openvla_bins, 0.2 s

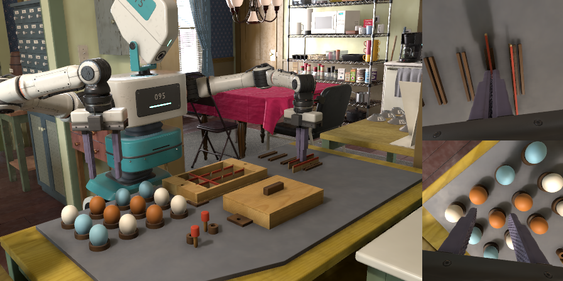R -270 84 1084, 3 96 26, 100 -2 -6, 55. L 317 59 1483, 3 96 27, 67 18 -72, 2. Base. Camera 494, -3 -96 -26

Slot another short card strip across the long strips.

128 128 128 128 128 128 110 128 128 128 128 128 128 0 128 128 128
